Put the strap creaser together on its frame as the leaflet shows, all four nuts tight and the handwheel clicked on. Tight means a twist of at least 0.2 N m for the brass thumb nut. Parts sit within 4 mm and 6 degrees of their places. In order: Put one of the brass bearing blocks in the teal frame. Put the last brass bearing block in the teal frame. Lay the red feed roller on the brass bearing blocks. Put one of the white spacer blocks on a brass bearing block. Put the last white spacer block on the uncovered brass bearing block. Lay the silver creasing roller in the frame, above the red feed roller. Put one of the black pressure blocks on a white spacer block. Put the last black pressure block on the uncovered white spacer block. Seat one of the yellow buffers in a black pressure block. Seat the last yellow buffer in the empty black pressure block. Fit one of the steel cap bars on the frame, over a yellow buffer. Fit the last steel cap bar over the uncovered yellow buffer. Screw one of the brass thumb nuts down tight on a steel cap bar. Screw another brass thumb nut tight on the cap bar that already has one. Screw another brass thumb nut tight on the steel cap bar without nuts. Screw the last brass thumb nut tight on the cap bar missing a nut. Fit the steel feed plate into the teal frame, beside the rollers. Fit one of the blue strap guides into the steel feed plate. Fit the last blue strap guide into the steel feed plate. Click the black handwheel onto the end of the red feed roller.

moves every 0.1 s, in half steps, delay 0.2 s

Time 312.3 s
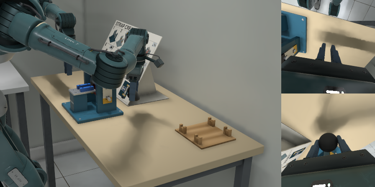C521 R492626569486599504478501402056e478578494 L427622625499600501453499588018e388563689

R463496480517552537500
R465496481520552534500
R467494483523552532500
R470494484527552529500
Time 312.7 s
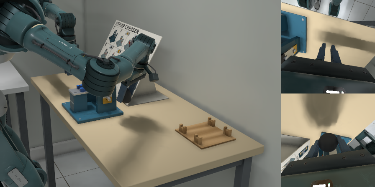C521 R484625565465590525442500418056e472580482 L427622625499600500453499588018e388563689

R470500486530554526500
R471510488531550522500
R481522496521532514500
R490532502510514506500
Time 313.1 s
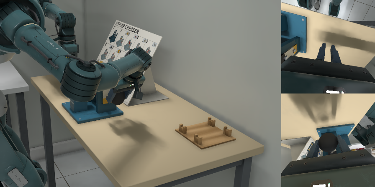C521 R478625562464577553418500443056e464577469 L427622625499600500453499588018e388563689

R495528505502504502500
R497516503
hold
R500502500500500500500
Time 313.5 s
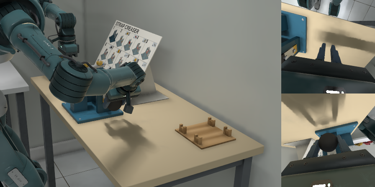C521 R476630562466571562412500452056e459575463 L427622625499600500453499588018e388563689

hold
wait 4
R498498502
R497498507
R496498511502500502500
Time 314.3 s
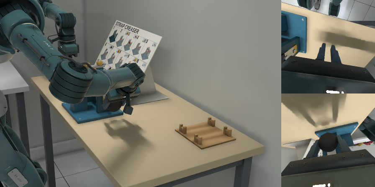C521 R476630562466571562412500452056e459576463 L427622625499600501453499588018e388563689

R494500512
R494500512
R494498512502500500500
R496498511
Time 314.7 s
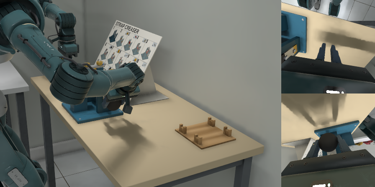C521 R475630564466570563412500452056e459577464 L427622625499600501453499588018e388563689

R496500509
R494500510
R494498510
R494500510
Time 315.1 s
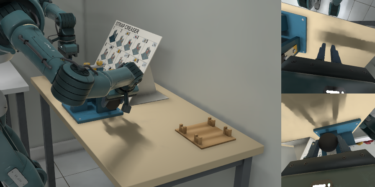C521 R474630567466570563412500452056e460578465 L427622625499600501453499588018e388563689

R496500511
R494500512
R494500510
R494500510
